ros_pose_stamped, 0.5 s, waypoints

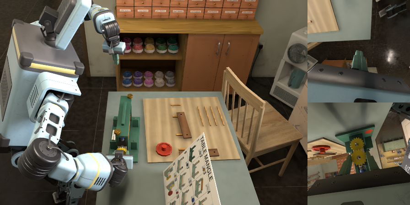R 261 -395 102, 36 78 -50, -91 42 0, 42. L 419 98 240, 12 7 -99, -77 64 -4, 0. Base. Camera 5 -1207 1128, 34 68 -65, 91 -42 4
right_pose: {position: {x: 0.2615, y: -0.3952, z: 0.1017}, orientation: {x: -0.465, y: 0.731, z: 0.269, w: 0.420}}
right_gripper: {position: 0.0416}
left_pose: {position: {x: 0.4194, y: 0.0982, z: 0.2402}, orientation: {x: -0.425, y: 0.903, z: 0.008, w: 0.068}}
left_gripper: {position: 0.0000}
base: {forward: 0.0000, left: 0.0000, turn_left: 0.000}

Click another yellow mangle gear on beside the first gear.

right_pose: {position: {x: 0.2617, y: -0.3953, z: 0.1023}, orientation: {x: -0.465, y: 0.731, z: 0.269, w: 0.421}}
right_gripper: {position: 0.0316}
left_pose: {position: {x: 0.4062, y: -0.0449, z: 0.2055}, orientation: {x: -0.522, y: 0.853, z: 0.000, w: 0.014}}
base: {forward: 0.0000, left: 0.0001, turn_left: 0.000}
